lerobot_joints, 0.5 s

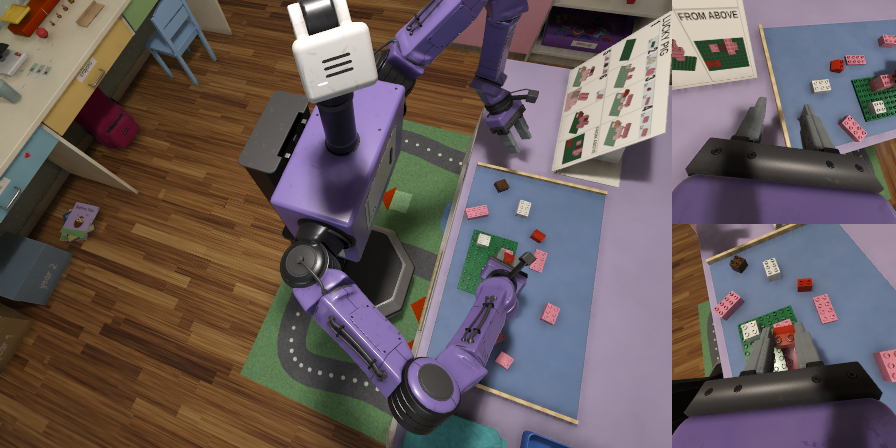R joints 102 32 47 106 -40 -8 129, 478 11 96, 16 73 -67, 98 -21 1, 30. L joints 147 18 -29 137 132 -50 23, 427 347 146, 66 -24 -71, -34 -94 0, 48. Torso joints 788. Base. Camera 258 -362 1077, -24 30 -92, 92 36 -13
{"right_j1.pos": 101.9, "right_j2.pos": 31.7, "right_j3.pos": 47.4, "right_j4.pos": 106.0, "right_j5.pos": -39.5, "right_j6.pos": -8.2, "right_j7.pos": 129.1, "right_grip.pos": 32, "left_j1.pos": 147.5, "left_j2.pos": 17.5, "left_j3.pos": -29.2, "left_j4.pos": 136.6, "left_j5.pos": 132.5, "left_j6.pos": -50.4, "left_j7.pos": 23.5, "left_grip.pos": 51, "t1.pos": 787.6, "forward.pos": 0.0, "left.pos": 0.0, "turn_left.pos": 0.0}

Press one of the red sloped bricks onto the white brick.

{"right_j1.pos": 96.6, "right_j2.pos": 22.1, "right_j3.pos": 50.5, "right_j4.pos": 104.3, "right_j5.pos": -39.1, "right_j6.pos": -8.9, "right_j7.pos": 125.2, "right_grip.pos": 0, "left_j1.pos": 147.5, "left_j2.pos": 17.4, "left_j3.pos": -29.1, "left_j4.pos": 136.7, "left_j5.pos": 132.6, "left_j6.pos": -50.3, "left_j7.pos": 23.4, "left_grip.pos": 51, "t1.pos": 787.6, "forward.pos": 0.0, "left.pos": 0.0, "turn_left.pos": 0.0}
